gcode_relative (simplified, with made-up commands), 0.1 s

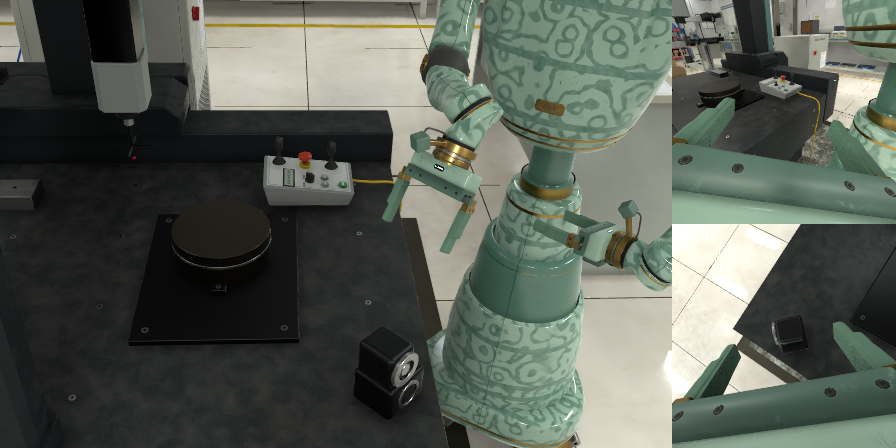R 632 -68 364, 54 -14 -83, -24 -97 1, 110. L 317 92 248, -27 -96 -7, -92 28 -27, 110. Camera 1576 292 1093, -71 -39 -58, -49 87 3

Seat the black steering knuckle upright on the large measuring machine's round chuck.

T1 G91 G1 X0.5 Y0.0 Z-8.8
T2 G91 G1 X0.5 Y0.7 Z-8.4
